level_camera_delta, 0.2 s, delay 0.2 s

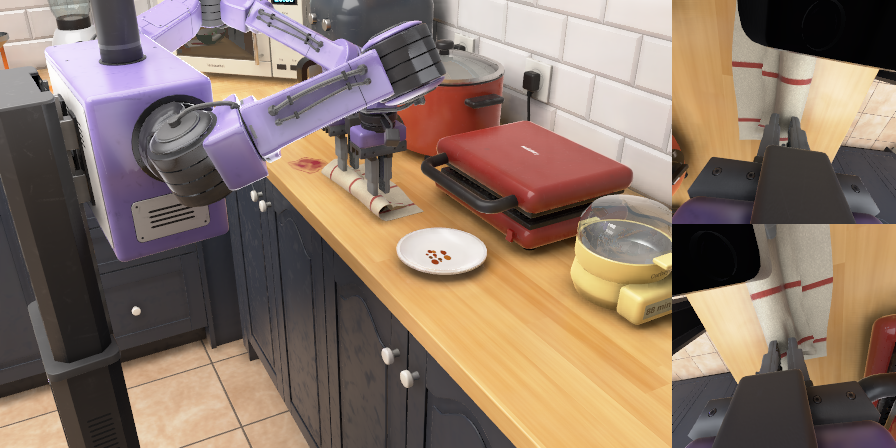R 63 560 1190, 0 100 -1, 92 0 40, 14. L 7 561 1311, 0 100 0, -92 0 -38, 16. Base. Camera 606, -2 47 88, 100 3 0

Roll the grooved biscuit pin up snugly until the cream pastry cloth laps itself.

R479502490500501500499 L478502491500500500500 B500500500
